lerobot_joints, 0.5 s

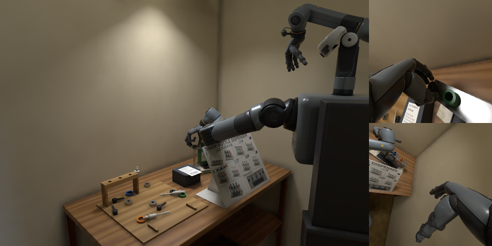R joints 143 31 -81 63 -69 104 -149, 387 117 641, -7 -39 -92, 89 39 -23, 96, tips 17 -13 122, 29 106 123, 6 107 125, -18 107 121. L joints 9 64 -8 86 27 -94 95, 485 649 170, -1 1 -100, 7 -100 -1, 32, tips 17 -22 123, 26 -71 124, 6 -71 124, -13 -40 67. Torso joints 742. Base. Camera -967 267 653, 93 29 -23, 29 -96 -1
{"right_j1.pos": 143.0, "right_j2.pos": 30.5, "right_j3.pos": -80.8, "right_j4.pos": 62.7, "right_j5.pos": -68.8, "right_j6.pos": 104.3, "right_j7.pos": -148.7, "right_grip.pos": 100, "right_thumb_x.pos": 16.8, "right_thumb_y.pos": -12.8, "right_thumb_z.pos": 121.9, "right_index_x.pos": 29.1, "right_index_y.pos": 106.0, "right_index_z.pos": 123.5, "right_middle_x.pos": 5.6, "right_middle_y.pos": 107.0, "right_middle_z.pos": 124.6, "right_ring_x.pos": -18.0, "right_ring_y.pos": 106.8, "right_ring_z.pos": 121.1, "left_j1.pos": 8.7, "left_j2.pos": 63.7, "left_j3.pos": -7.5, "left_j4.pos": 85.8, "left_j5.pos": 26.7, "left_j6.pos": -93.6, "left_j7.pos": 94.7, "left_grip.pos": 34, "left_thumb_x.pos": 17.1, "left_thumb_y.pos": -22.4, "left_thumb_z.pos": 123.4, "left_index_x.pos": 25.7, "left_index_y.pos": -71.2, "left_index_z.pos": 124.1, "left_middle_x.pos": 5.6, "left_middle_y.pos": -71.3, "left_middle_z.pos": 124.3, "left_ring_x.pos": -13.1, "left_ring_y.pos": -40.2, "left_ring_z.pos": 66.6, "t1.pos": 742.1, "forward.pos": 0.0, "left.pos": 0.0, "turn_left.pos": 0.0}

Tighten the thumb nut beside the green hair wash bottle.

{"right_j1.pos": 143.0, "right_j2.pos": 30.5, "right_j3.pos": -80.8, "right_j4.pos": 62.7, "right_j5.pos": -68.8, "right_j6.pos": 104.3, "right_j7.pos": -148.7, "right_grip.pos": 100, "right_thumb_x.pos": 16.8, "right_thumb_y.pos": -12.7, "right_thumb_z.pos": 121.9, "right_index_x.pos": 29.1, "right_index_y.pos": 105.9, "right_index_z.pos": 123.5, "right_middle_x.pos": 5.6, "right_middle_y.pos": 107.0, "right_middle_z.pos": 124.6, "right_ring_x.pos": -18.0, "right_ring_y.pos": 106.8, "right_ring_z.pos": 121.1, "left_j1.pos": 8.7, "left_j2.pos": 63.7, "left_j3.pos": -7.5, "left_j4.pos": 85.8, "left_j5.pos": 26.7, "left_j6.pos": -93.6, "left_j7.pos": 94.7, "left_grip.pos": 24, "left_thumb_x.pos": 17.1, "left_thumb_y.pos": -24.6, "left_thumb_z.pos": 123.5, "left_index_x.pos": 25.5, "left_index_y.pos": -66.0, "left_index_z.pos": 124.1, "left_middle_x.pos": 5.6, "left_middle_y.pos": -61.6, "left_middle_z.pos": 124.4, "left_ring_x.pos": -13.3, "left_ring_y.pos": -40.3, "left_ring_z.pos": 65.9, "t1.pos": 742.1, "forward.pos": 0.0, "left.pos": 0.0, "turn_left.pos": 0.0}
